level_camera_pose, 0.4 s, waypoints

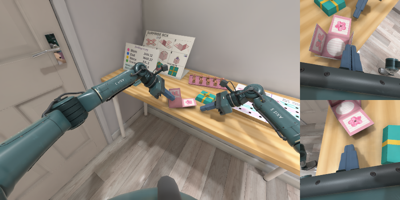R 268 429 449, -68 67 29, 40 0 92, 0. L 109 379 474, 76 65 -6, -10 2 -100, 0. Base. Camera 453, 0 64 77, 100 0 0
R567607362432567529540500592000 L527595368576565494490502400000 B500500500

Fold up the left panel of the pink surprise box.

L525595371574562475467502406000
